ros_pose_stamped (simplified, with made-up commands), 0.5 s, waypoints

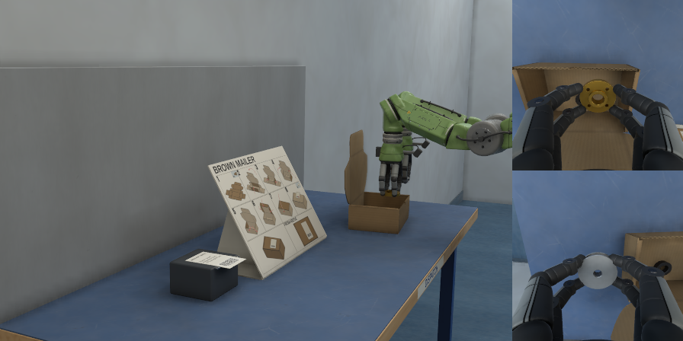R 486 -179 959, 0 0 -100, -2 100 0, 31, tips 19 -24 145, 18 23 145, -18 26 145, -18 -24 145. L 481 47 960, 0 0 -100, -2 100 0, 43, tips 18 30 146, 18 -29 146, -18 -26 146, -18 27 146. Base. Camera 135 1998 1350, 37 -91 -17, -93 -38 0
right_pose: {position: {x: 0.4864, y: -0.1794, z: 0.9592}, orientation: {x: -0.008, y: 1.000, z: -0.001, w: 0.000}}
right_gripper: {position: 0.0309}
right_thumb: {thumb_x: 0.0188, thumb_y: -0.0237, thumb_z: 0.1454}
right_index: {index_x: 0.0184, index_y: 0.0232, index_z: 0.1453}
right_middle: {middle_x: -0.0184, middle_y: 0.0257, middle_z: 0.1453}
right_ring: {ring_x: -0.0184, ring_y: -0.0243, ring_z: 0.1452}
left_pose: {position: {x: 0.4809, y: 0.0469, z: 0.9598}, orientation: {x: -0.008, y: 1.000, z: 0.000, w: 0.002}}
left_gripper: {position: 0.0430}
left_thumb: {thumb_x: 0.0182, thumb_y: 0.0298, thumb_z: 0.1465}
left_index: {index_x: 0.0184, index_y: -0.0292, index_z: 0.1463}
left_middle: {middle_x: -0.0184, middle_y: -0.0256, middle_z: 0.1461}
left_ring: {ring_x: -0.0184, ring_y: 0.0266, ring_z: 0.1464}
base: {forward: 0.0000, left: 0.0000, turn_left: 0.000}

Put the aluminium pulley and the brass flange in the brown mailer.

right_pose: {position: {x: 0.4870, y: -0.1795, z: 0.9594}, orientation: {x: -0.008, y: 1.000, z: -0.001, w: 0.000}}
right_gripper: {position: 0.0158}
right_thumb: {thumb_x: 0.0169, thumb_y: -0.0097, thumb_z: 0.1404}
right_index: {index_x: 0.0224, index_y: 0.0042, index_z: 0.1393}
right_middle: {middle_x: -0.0144, middle_y: 0.0007, middle_z: 0.1353}
right_ring: {ring_x: -0.0144, ring_y: -0.0023, ring_z: 0.1372}
left_pose: {position: {x: 0.4813, y: 0.0447, z: 0.8842}, orientation: {x: -0.008, y: 1.000, z: 0.000, w: 0.002}}
left_gripper: {position: 0.0284}
left_thumb: {thumb_x: 0.0178, thumb_y: 0.0177, thumb_z: 0.1434}
left_index: {index_x: 0.0194, index_y: -0.0143, index_z: 0.1424}
left_middle: {middle_x: -0.0174, middle_y: -0.0146, middle_z: 0.1431}
left_ring: {ring_x: -0.0174, ring_y: 0.0185, ring_z: 0.1447}
base: {forward: -0.0001, left: 0.0000, turn_left: 0.000}
